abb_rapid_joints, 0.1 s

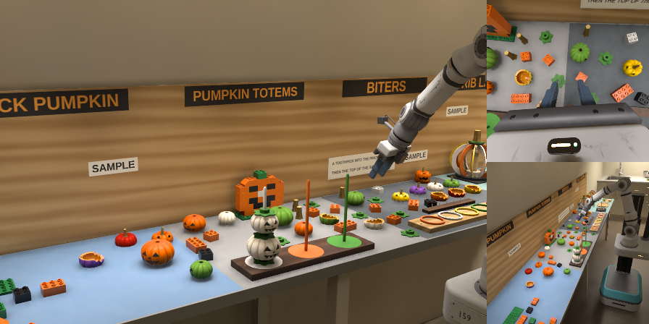R joints 107 13 115 29 26 -48, -58 -535 943, 7 -51 -86, -99 -13 0, 38. Torso joints 385. Base. Camera 1152 578 1334, -52 -82 -22, -84 54 1
MoveAbsJ [107.5,13.3,115.1,29.2,26.2,-48.2], vmax, fine, tool0;
g_MoveTo 38.2;
Set_torso [384.6];
Set_base [0.0,0.0,0.0];

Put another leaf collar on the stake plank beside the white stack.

MoveAbsJ [111.5,20.8,108.9,39.2,26.1,-62.2], vmax, fine, tool0;
